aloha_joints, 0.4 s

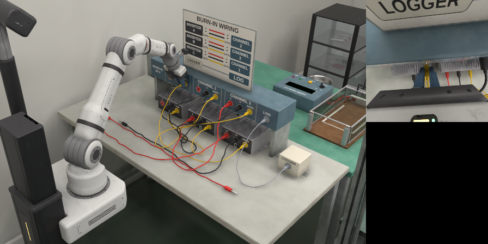R joints -16 40 76 -11 40 24, 764 174 199, 42 -1 -91, -2 -100 0, 11. Torso joints 478. Camera -623 -1156 1173, 61 59 -53, 69 -73 -1
[-0.280, 0.699, 1.328, -0.190, 0.704, 0.424, 0.10, 0.478]

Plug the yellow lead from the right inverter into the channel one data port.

[-0.274, 0.730, 1.277, -0.185, 0.714, 0.412, 0.00, 0.478]
